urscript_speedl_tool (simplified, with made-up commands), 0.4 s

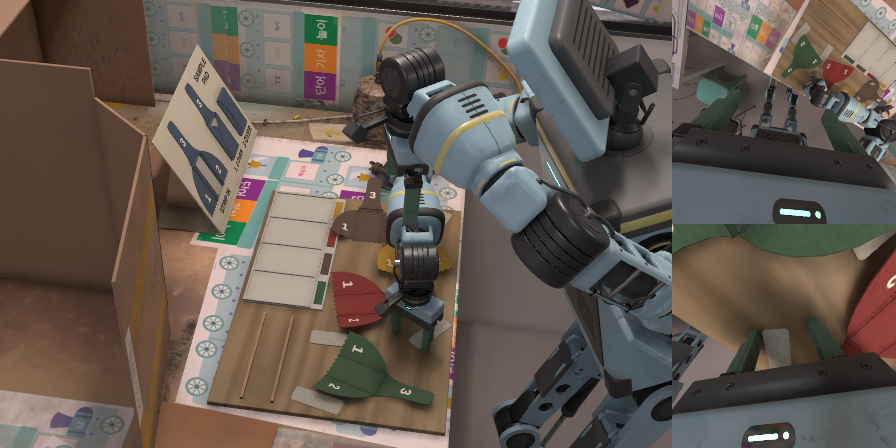R 193 1466 1352, 1 100 0, -78 0 63, 64. L 125 926 1154, 0 100 0, -16 0 99, 110. Base. Camera 2251, 2 65 76, 100 -3 0

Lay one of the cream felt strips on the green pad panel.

right: speedl(in_tool([-0.091, -0.032, -0.051, 0.00, 0.00, 0.22]), a=5)
right: rq_move(107)
left: speedl(in_tool([0.000, 0.000, 0.000, 0.00, 0.00, 0.00]), a=5)
left: rq_move(0)
set_base([0.000, 0.000, 0.000])
